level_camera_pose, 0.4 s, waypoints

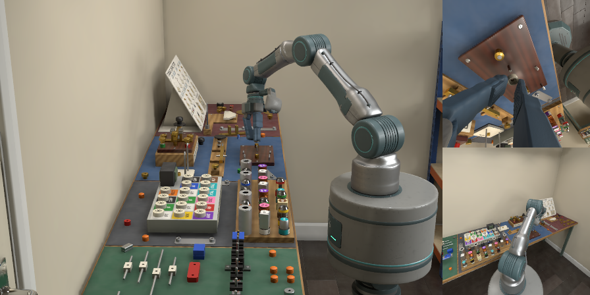R 129 792 2462, 0 90 -43, 65 -33 -68, 17. Base. Camera 1626, 0 32 95, 100 1 0
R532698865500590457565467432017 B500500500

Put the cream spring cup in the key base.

R532700865500590457565468431013
